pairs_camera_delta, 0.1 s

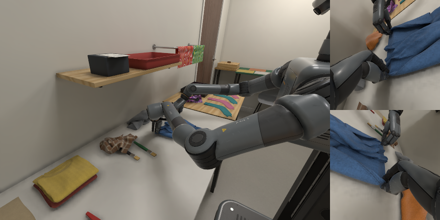R 84 46 1074, -10 87 49, -85 18 -49, 0, tips 15 43 123, 24 54 125, 6 52 126, -13 48 121. L -45 127 899, -10 87 48, -8 47 -88, 0, tips 16 -45 123, 24 -56 125, 6 -50 126, -13 -47 121. Base. Camera 1317, 2 -90 -43

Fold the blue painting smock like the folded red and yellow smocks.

R: position x=-12 y=-3 z=+5 rotation rx=+0.3 ry=+0.5 rz=+0.5 thumb thumb_x=+8 thumb_y=+37 thumb_z=-23 index index_x=-2 index_y=-23 index_z=-11 middle middle_x=+0 middle_y=-16 middle_z=-9 ring ring_x=+0 ring_y=+0 ring_z=+0 | L: position x=-10 y=-2 z=+4 rotation rx=+0.0 ry=-0.4 rz=-0.2 thumb thumb_x=+8 thumb_y=-38 thumb_z=-23 index index_x=-2 index_y=+25 index_z=-13 middle middle_x=+0 middle_y=+15 middle_z=-9 ring ring_x=+0 ring_y=+0 ring_z=+0 | base forward=+0 left=+0 turn_left=+0.0
